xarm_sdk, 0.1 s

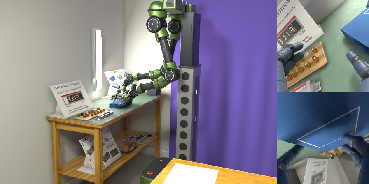R 534 -24 51, -2 67 -74, -90 30 30, 80, tips 0 -49 146, 12 49 147, -12 48 147. L 460 153 85, 95 -2 -31, -23 -71 -67, 89, tips 0 58 145, 12 -48 147, -12 -48 147. Base. Camera -692 2249 618, 40 -90 -19, -91 -41 1
right.set_servo_cartesian([533.7, -23.9, 51.2, 157.7, 36.6, -122.4])
right.set_gripper_position(540)
right.move_thumb(0.0, -49.1, 145.9)
right.move_index(11.5, 48.6, 146.6)
right.move_middle(-11.5, 47.7, 146.7)
left.set_servo_cartesian([459.9, 152.7, 84.7, -114.8, -42.5, -73.6])
left.set_gripper_position(599)
left.move_thumb(0.0, 58.2, 144.6)
left.move_index(11.5, -47.7, 146.8)
left.move_middle(-11.5, -47.7, 146.8)
base.move(0.0, 0.0, 0.0)

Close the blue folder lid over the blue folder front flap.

right.set_servo_cartesian([529.3, -29.4, 46.6, 163.5, 39.3, -113.8])
right.set_gripper_position(535)
right.move_thumb(0.0, -49.0, 146.0)
right.move_index(11.5, 47.8, 146.8)
right.move_middle(-11.5, 48.5, 146.7)
left.set_servo_cartesian([412.9, 134.6, 89.2, -114.6, -42.2, -73.7])
left.set_gripper_position(546)
left.move_thumb(0.0, 49.2, 145.6)
left.move_index(11.5, -48.0, 146.8)
left.move_middle(-11.5, -48.0, 146.8)
base.move(-0.1, 0.0, 0.0)
